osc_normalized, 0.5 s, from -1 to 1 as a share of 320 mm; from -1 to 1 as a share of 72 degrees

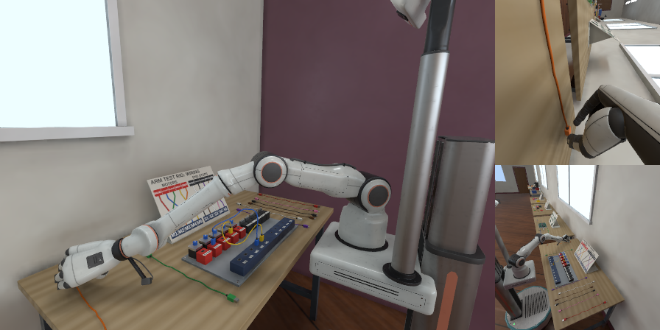R 800 595 31, 81 -5 -58, 13 99 10, 9, tips 21 45 177, 22 88 178, 9 62 106, -14 57 94, -30 56 84. Base. Camera -4 864 533, 52 -83 -19, -84 -54 2

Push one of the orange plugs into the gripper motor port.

[0.006, -0.001, -0.065, 0.000, 0.000, 0.000, 0.87, 0.008, -0.001, -0.002, 0.000, 0.000, 0.000, 0.000, 0.000, 0.000, 0.000, 0.000, 0.000, 0.000, 0.000, 0.000, 0.000, 0.000, 0.000]
